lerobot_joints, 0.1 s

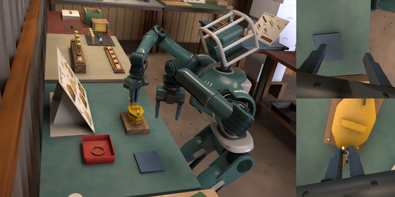R joints 123 14 -111 89 -57 80 -59, 443 -20 114, -1 0 -100, 82 58 -1, 13. L joints 129 57 -98 116 -60 103 -43, 351 236 184, -1 0 -100, -97 23 1, 70. Torso joints 266. Base. Camera 688 1219 787, -22 -86 -46, -98 18 12
{"right_j1.pos": 123.1, "right_j2.pos": 14.0, "right_j3.pos": -111.0, "right_j4.pos": 89.2, "right_j5.pos": -57.0, "right_j6.pos": 80.5, "right_j7.pos": -58.9, "right_grip.pos": 12, "left_j1.pos": 129.1, "left_j2.pos": 57.4, "left_j3.pos": -98.3, "left_j4.pos": 115.9, "left_j5.pos": -59.7, "left_j6.pos": 103.4, "left_j7.pos": -42.7, "left_grip.pos": 64, "t1.pos": 266.3, "forward.pos": 0.0, "left.pos": 0.0, "turn_left.pos": 0.0}

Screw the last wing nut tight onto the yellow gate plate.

{"right_j1.pos": 122.4, "right_j2.pos": 14.1, "right_j3.pos": -111.4, "right_j4.pos": 90.0, "right_j5.pos": -57.9, "right_j6.pos": 79.3, "right_j7.pos": -58.4, "right_grip.pos": 0, "left_j1.pos": 129.1, "left_j2.pos": 57.4, "left_j3.pos": -98.3, "left_j4.pos": 115.9, "left_j5.pos": -59.7, "left_j6.pos": 103.4, "left_j7.pos": -42.7, "left_grip.pos": 64, "t1.pos": 266.3, "forward.pos": 0.0, "left.pos": 0.0, "turn_left.pos": 0.0}
